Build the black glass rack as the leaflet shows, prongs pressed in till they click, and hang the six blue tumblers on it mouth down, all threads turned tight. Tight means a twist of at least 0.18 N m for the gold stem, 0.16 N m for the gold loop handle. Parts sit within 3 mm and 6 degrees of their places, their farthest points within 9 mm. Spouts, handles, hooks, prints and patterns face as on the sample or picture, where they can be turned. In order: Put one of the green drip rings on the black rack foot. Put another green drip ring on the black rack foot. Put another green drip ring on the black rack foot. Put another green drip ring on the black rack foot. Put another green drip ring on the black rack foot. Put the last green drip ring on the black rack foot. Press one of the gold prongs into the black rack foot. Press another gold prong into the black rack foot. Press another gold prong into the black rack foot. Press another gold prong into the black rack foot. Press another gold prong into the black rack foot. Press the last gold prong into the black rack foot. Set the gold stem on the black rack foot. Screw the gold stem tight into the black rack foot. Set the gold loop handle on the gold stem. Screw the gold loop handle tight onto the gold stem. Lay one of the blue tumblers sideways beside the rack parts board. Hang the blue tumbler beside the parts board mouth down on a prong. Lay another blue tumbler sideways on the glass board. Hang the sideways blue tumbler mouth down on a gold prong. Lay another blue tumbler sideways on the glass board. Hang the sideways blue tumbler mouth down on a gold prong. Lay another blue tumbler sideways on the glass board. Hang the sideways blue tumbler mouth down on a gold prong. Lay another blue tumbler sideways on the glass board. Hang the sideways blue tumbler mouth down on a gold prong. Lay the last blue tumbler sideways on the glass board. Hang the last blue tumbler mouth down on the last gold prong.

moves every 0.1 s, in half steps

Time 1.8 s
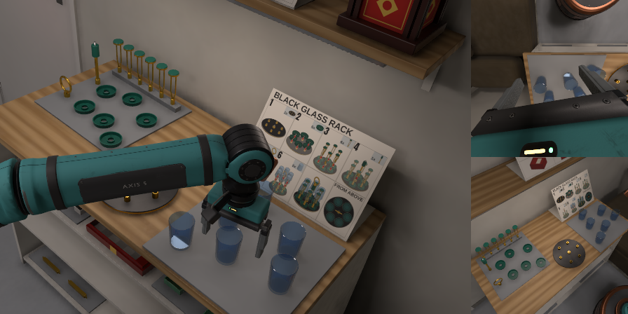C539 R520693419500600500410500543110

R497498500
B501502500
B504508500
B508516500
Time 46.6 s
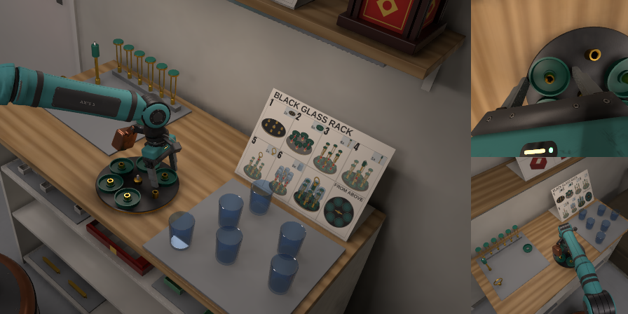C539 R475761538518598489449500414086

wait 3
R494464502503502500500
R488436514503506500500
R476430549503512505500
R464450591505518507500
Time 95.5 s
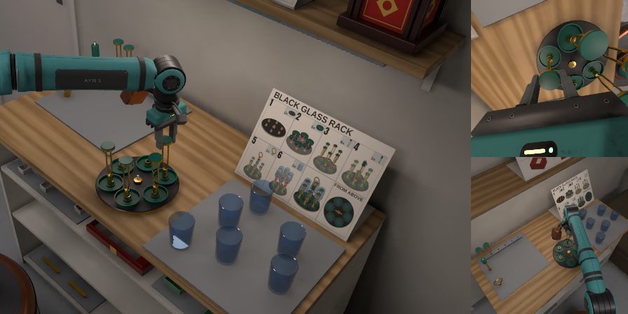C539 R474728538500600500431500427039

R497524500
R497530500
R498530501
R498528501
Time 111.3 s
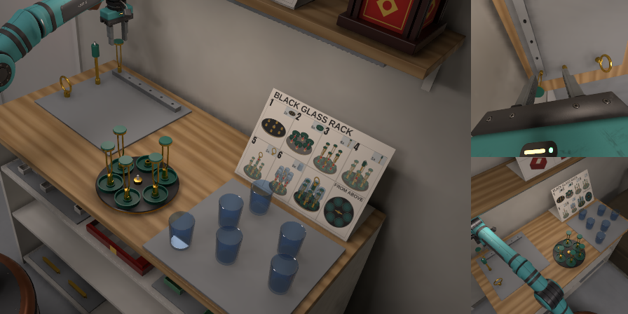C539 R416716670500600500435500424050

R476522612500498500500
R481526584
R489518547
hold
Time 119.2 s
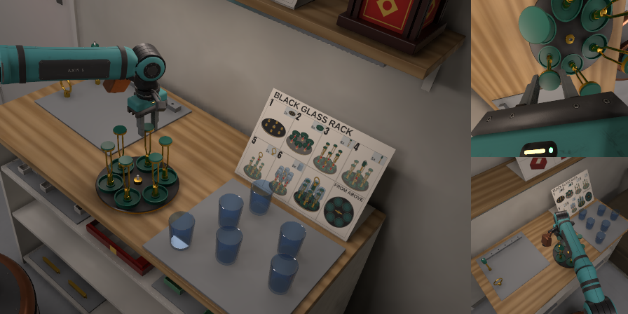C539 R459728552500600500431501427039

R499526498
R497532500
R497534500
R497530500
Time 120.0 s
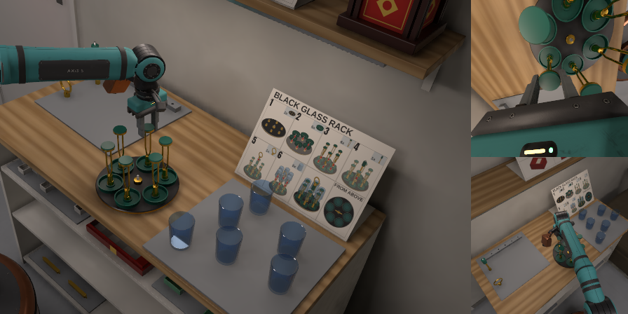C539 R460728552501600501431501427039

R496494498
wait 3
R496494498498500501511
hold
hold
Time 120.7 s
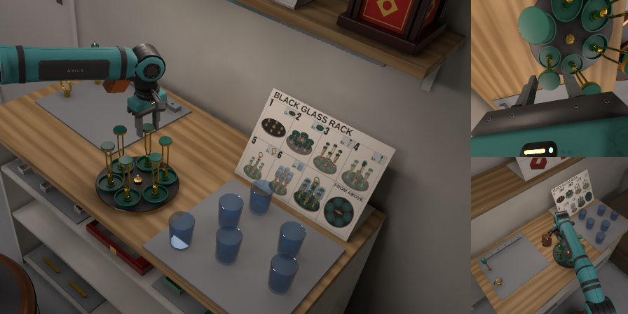C539 R459728552500600500431501427050

hold
hold
hold
R497462500
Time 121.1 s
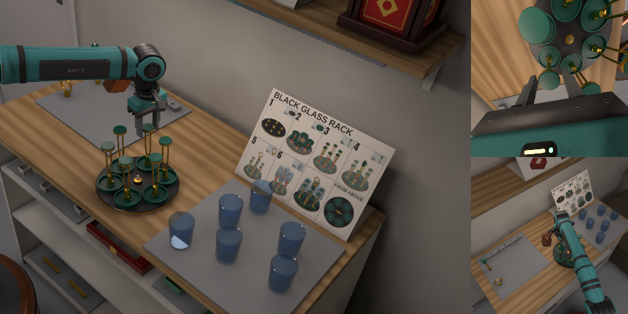C539 R459728552500600500431500427050

R495432506500496500500
R477420536500490500500
R456436573500482500500
R439462607500478500500
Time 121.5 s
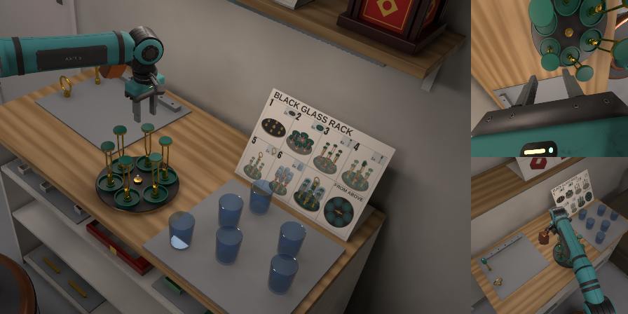C539 R456717558500600500436500423050

R430478623500476500500
R428488630500476500500
R426490631502476499500
R426492631503478500500
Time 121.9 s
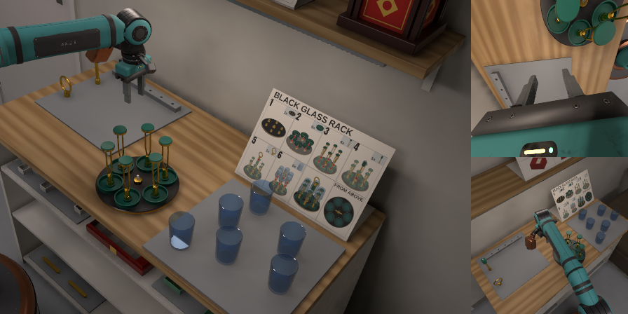C539 R444715579500600500447500415050

R426492631503478500500
R426494631501476502500
R425494634500476500496
R424492632500476500500
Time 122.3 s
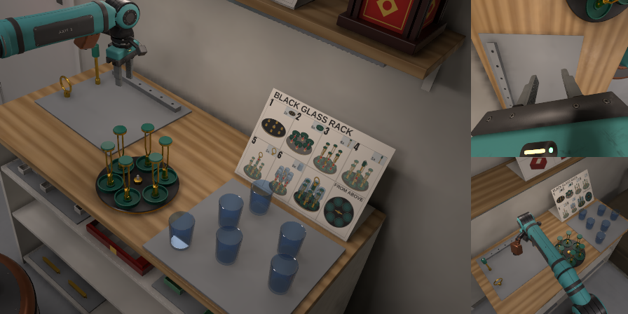C539 R433714601500600500458500409046

R424492632501476502500
R426492631501476502500
R426492631503476500500
R424494632502478499500
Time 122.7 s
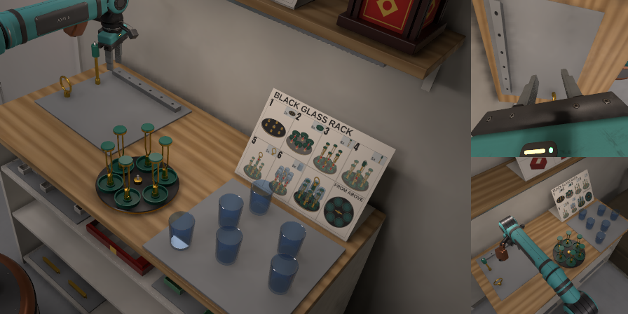C539 R421713622500600500471500404046

R424492632502478499500
R424492632500478500500
R426492631501476502500
R426492631501476502500
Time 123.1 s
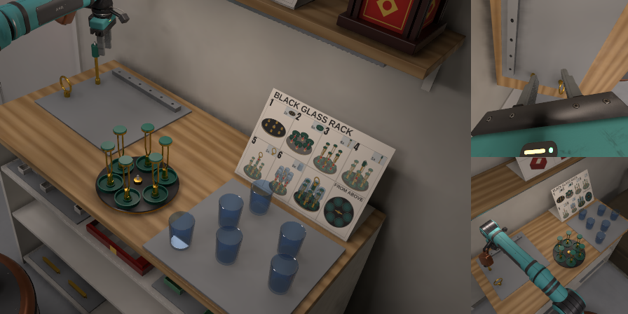C539 R409712644500600500483500401046

R426492631501476502500
R428494630501476502500
R430500623500478500500
R447522591502480499500
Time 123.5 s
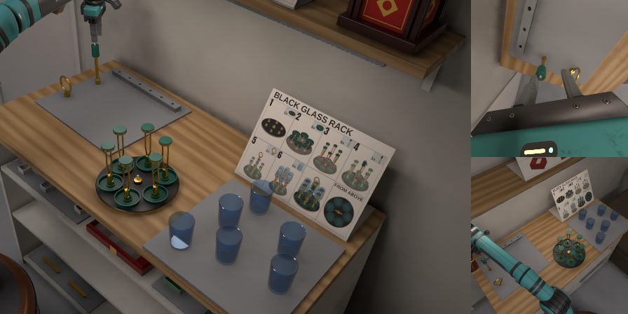C539 R398712665500600499496499400046

R468540555502484499500
R485538520
hold
hold
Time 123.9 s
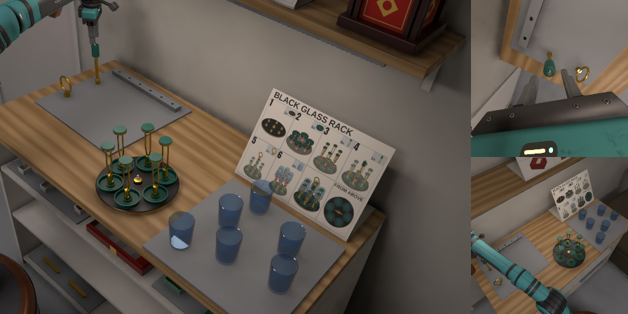C539 R395717669501600500502500400046

R499500498
hold
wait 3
R502496496
hold
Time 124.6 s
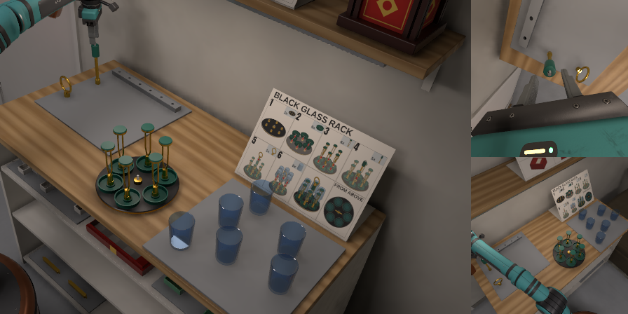C539 R395718669500600500502500400046

hold
hold
hold
R499520498
R499544498
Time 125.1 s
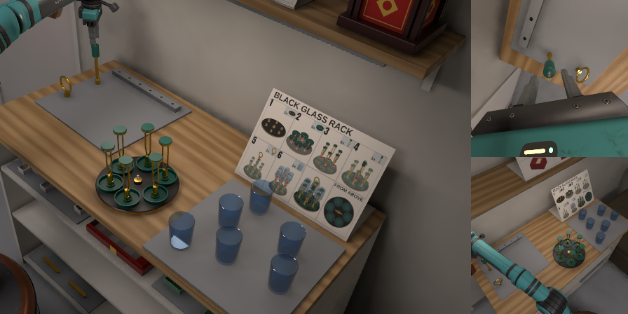C539 R395719669500600500502500400046

R499562498
R499562498
R499542498
R499522498
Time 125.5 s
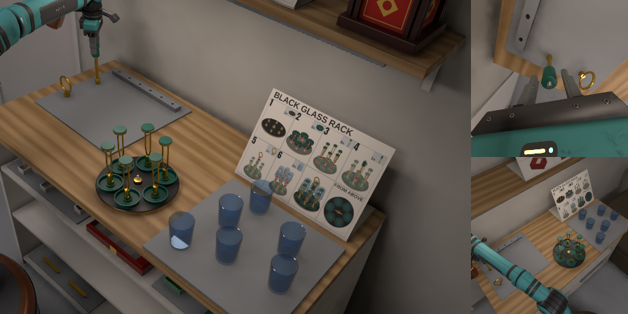C539 R395728669500600500502500400046

hold
hold
hold
R499498498500500500460
R499498498500500500460
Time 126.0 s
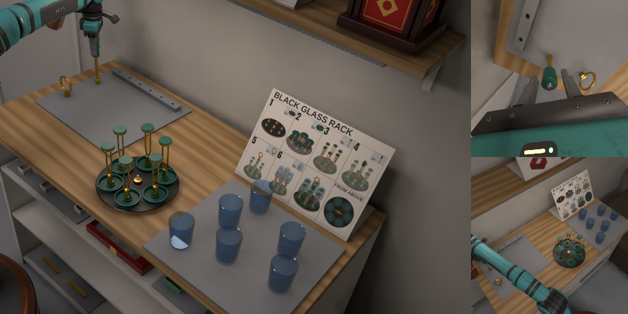C539 R395729669500600500502500400040

R499498498500500500461
hold
R499492498
R499464498
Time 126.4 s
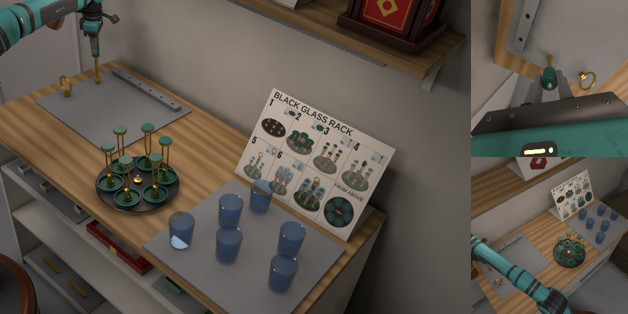C539 R395729669500600500502500400027

R501436492
R515424465
R532436431500498500500
R546458399
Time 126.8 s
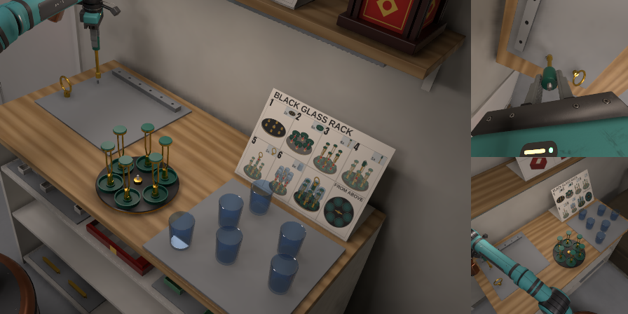C539 R398719664500600500502500400027

R555476380
R558488371500498500500
R560492370
R561494368
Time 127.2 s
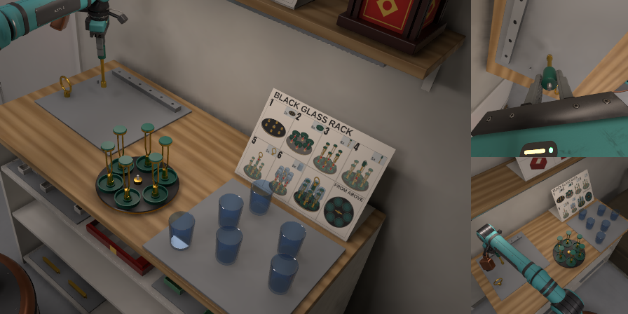C539 R407717643500600501503501400027

R560494370
R560494370500498500500
R559494368
R559494368
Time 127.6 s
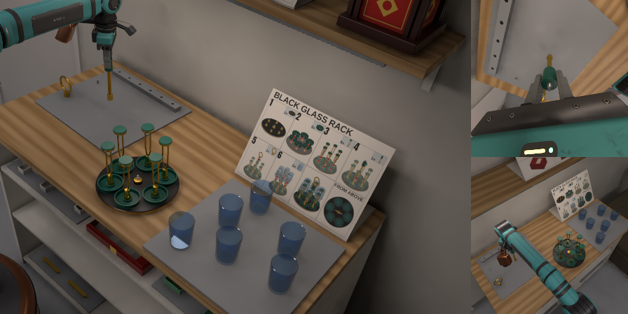C539 R417716622500600501504501400027

R560494370497498500500
R560494370
R560494370
R560494370499498498500
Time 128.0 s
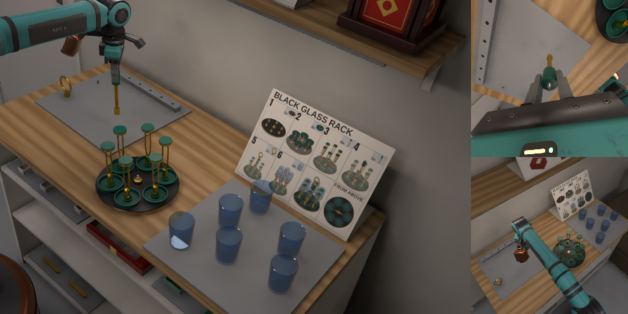C539 R428716601499600500505500400027

R558492371
R558494371
R558494371499498498500
R559496368
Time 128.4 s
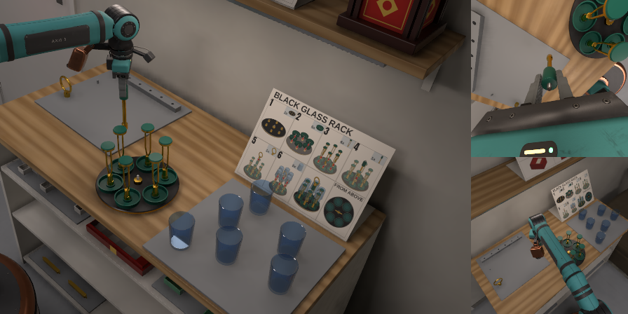C539 R437716581500600501507501400027

R557498369
R554504371
R547512376500498500500
R541512381
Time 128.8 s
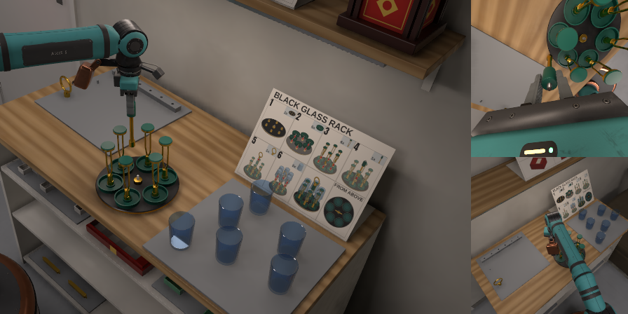C539 R446717560500600501508501400027

R536510384
R532506386
R529502389
R528500397
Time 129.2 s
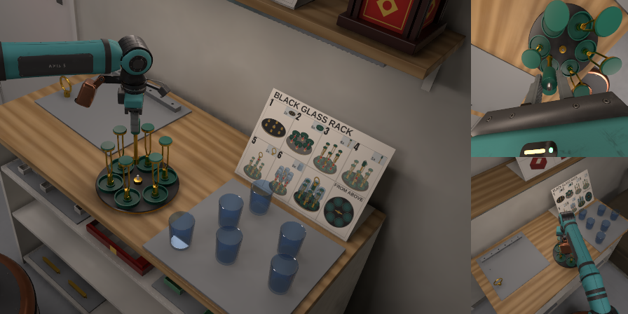C539 R452719542500600501508501400027

R524500409
R515500438
hold
hold
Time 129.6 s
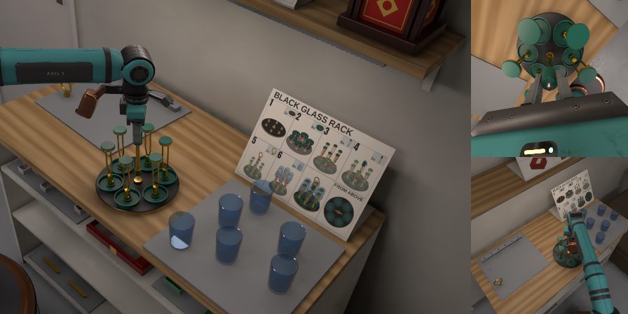C539 R455719532500600501508501400027

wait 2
R499496498
hold
R499502498
R499508498
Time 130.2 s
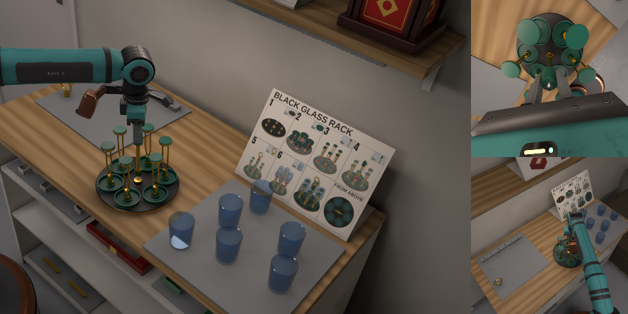C539 R455719532500600501508501400027

R496514498
R496516498
R497516500
R499516498
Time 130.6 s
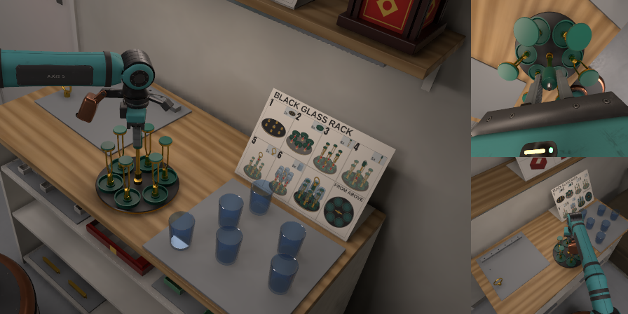C539 R455722532500600501508501400027

hold
R499504498
R499500498
hold
hold
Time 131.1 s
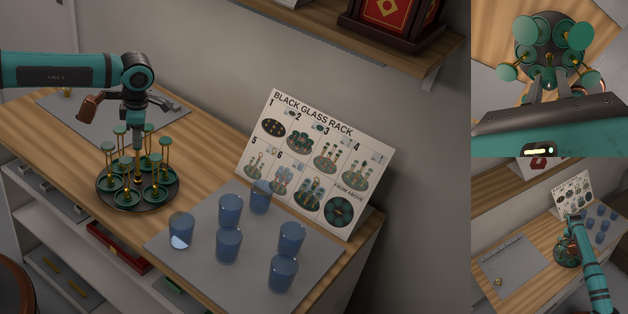C539 R455724532500600500508500400027

R500498497500546500500
R500500497500592500500
R499500498500630500500
R499500498500642500500
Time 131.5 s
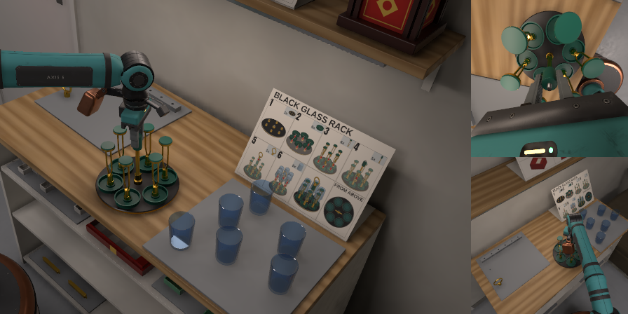C539 R455724532500600500470500404027

R498500497500646500500
R498500497500648500500
R498500497500648500500
R498500497500648500500
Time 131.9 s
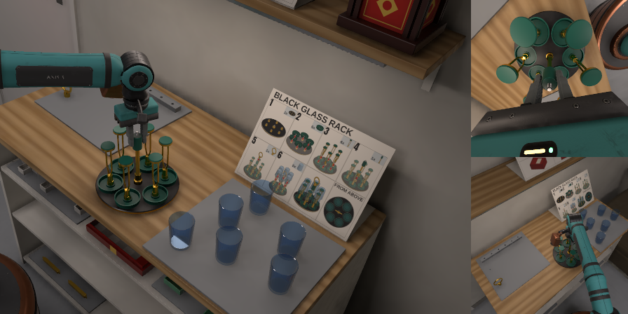C539 R455724532500600500410500456027

R496500498500648500500
R497500500500648500500
R497500500500648500500
R497500500500646500500
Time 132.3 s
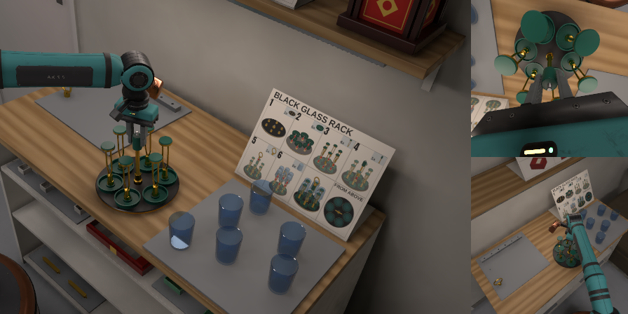C539 R455724532500600500407500537027

R497500500500646500500
R497500500500646500500
R497500500500648500500
R498500501500648500500
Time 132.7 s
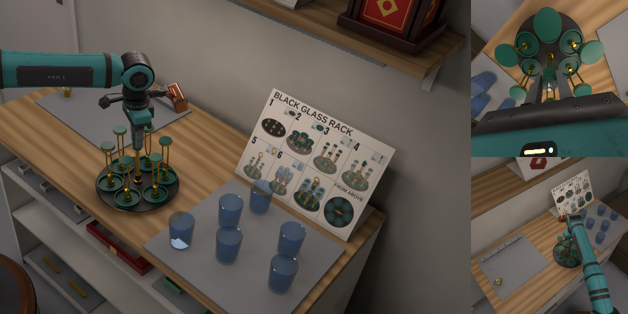C539 R455724532500600500463500593027

R498500501500648500500
R498500501500648500500
R498500501500648500500
R498500501500648500500
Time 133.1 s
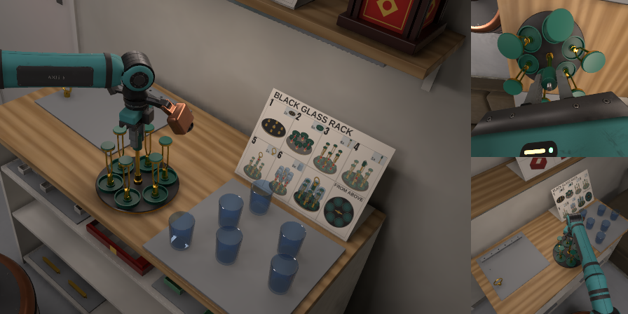C539 R455724532500600500544500590027

R500500500500646500500
R500500500500646500500
R500500500500646500500
R500500500500648500500
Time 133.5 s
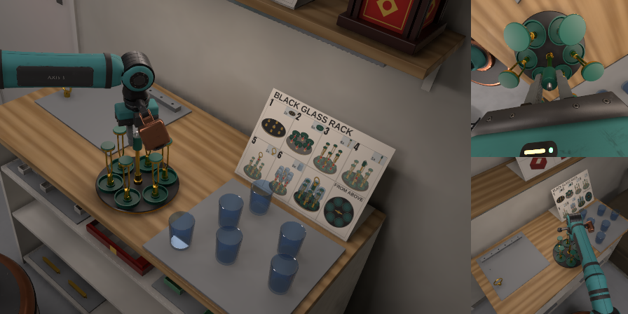C539 R455724532500600500595500530027

R500500500500648500500
R500500500500648500500
R502500499500648500500
R502500499500640500500
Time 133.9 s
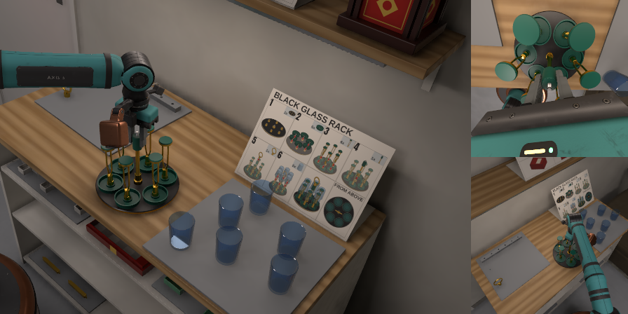C539 R455724532500600500587500450027

R502500499500602500500
R502500499500550500511
R502500499500476500500
R500500500500414500500
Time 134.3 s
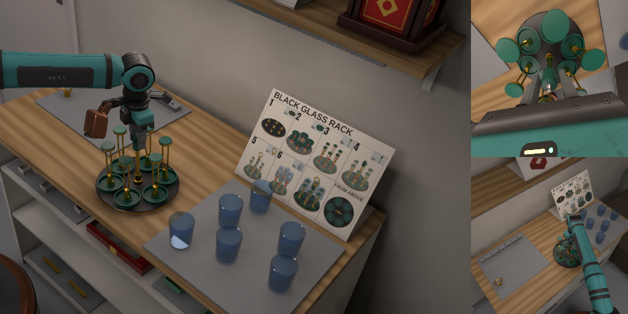C539 R455724532500600500561500421038

R497496500500374500500
R494494499500358500500
R496496498500354500500
R496498498502352499500
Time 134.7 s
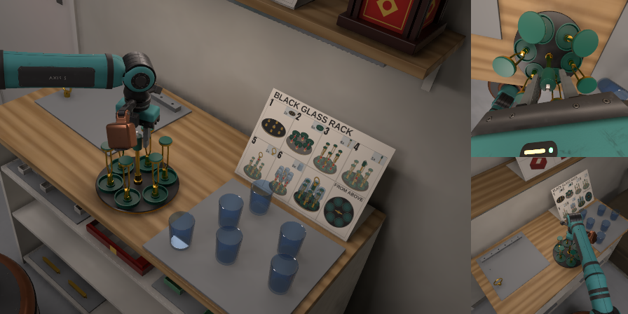C539 R455724532499600500598501482038

R497498500500352497500
R497498500500352497500
R497496500500354497500
R497496500500354500500
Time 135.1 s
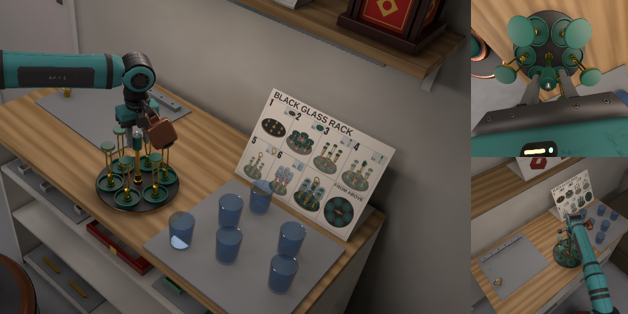C539 R455724532500600500579500561038

R496496498500354500500
R496498498500352500500
R496498498502352499500
R497498500502352499500
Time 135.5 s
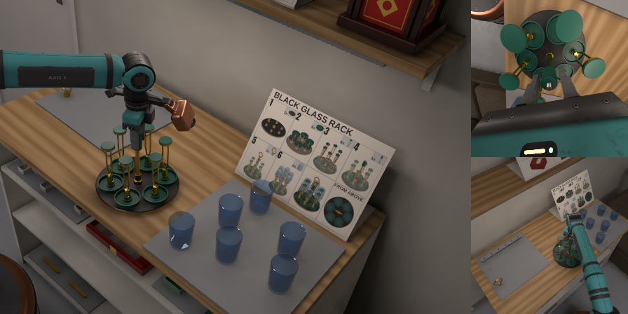C539 R455724532500600500509501600038

R497496500502354499500
R497496500502354499500
R497496500500354500500
R497498500500352500500
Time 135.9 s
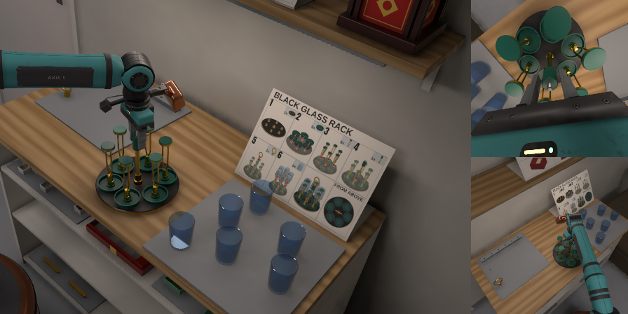C539 R455724532500600500433500574038

R497498500500352500500
R497498500501352502500
R497496500501354502500
R497496500500354500500
